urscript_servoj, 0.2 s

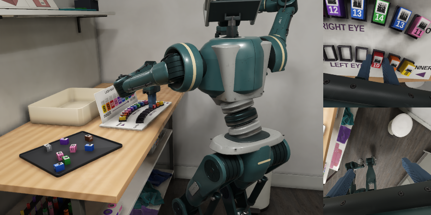R joints -21 137 33 98 -47 87 -150, 416 -296 1136, 0 0 -100, 0 -100 0, 110. L joints 67 24 -68 82 67 -99 85, 521 120 856, 0 0 -100, 55 -83 0, 25. Torso joints 356. Base. Camera -886 775 1314, 85 -43 -29, -46 -89 -4
servoj([-0.3604, 2.3892, 0.5809, 1.7183, -0.8166, 1.5258, -2.6214]) # right
rq_move(0) # right
servoj([1.1762, 0.4273, -1.1800, 1.4254, 1.1779, -1.7209, 1.4823]) # left
rq_move(196) # left
set_torso([0.356])
set_base([0.000, 0.000, 0.0000])

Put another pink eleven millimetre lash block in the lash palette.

servoj([1.1898, 0.4280, -1.1703, 1.4332, 1.1879, -1.7404, 1.4865]) # left
